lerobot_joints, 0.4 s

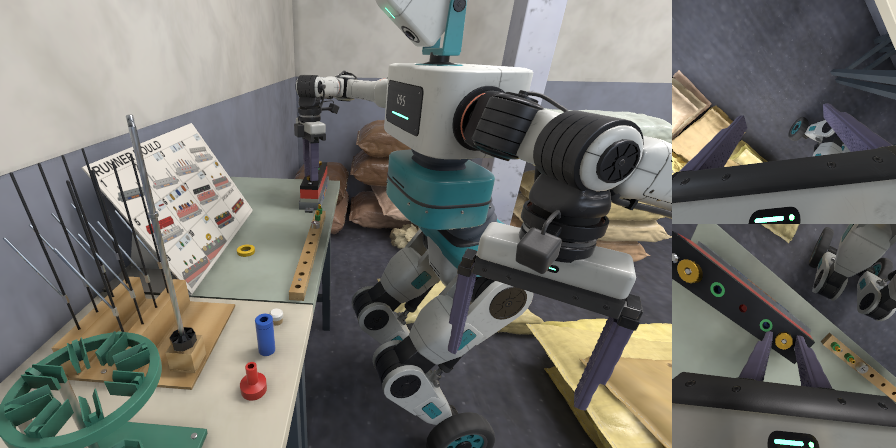R joints 86 73 -80 135 -87 95 48, 317 -279 101, 0 0 -100, -24 97 0, 38. L joints 106 126 -91 127 -90 106 -134, 179 520 116, 0 0 -100, 71 -71 0, 128. Torso joints 235. Base. Camera 450 772 450, -18 -88 -44, -98 19 1
{"right_j1.pos": 85.5, "right_j2.pos": 73.2, "right_j3.pos": -80.4, "right_j4.pos": 134.9, "right_j5.pos": -87.0, "right_j6.pos": 94.8, "right_j7.pos": 47.8, "right_grip.pos": 30, "left_j1.pos": 106.4, "left_j2.pos": 126.2, "left_j3.pos": -90.6, "left_j4.pos": 127.0, "left_j5.pos": -90.2, "left_j6.pos": 105.8, "left_j7.pos": -134.2, "left_grip.pos": 100, "t1.pos": 234.9, "forward.pos": 0.0, "left.pos": 0.0, "turn_left.pos": 0.0}

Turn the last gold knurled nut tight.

{"right_j1.pos": 87.0, "right_j2.pos": 73.8, "right_j3.pos": -81.8, "right_j4.pos": 135.0, "right_j5.pos": -86.5, "right_j6.pos": 94.2, "right_j7.pos": 0.4, "right_grip.pos": 30, "left_j1.pos": 106.1, "left_j2.pos": 126.2, "left_j3.pos": -90.2, "left_j4.pos": 127.0, "left_j5.pos": -90.0, "left_j6.pos": 105.7, "left_j7.pos": -134.1, "left_grip.pos": 100, "t1.pos": 234.0, "forward.pos": -0.1, "left.pos": 0.0, "turn_left.pos": 0.0}
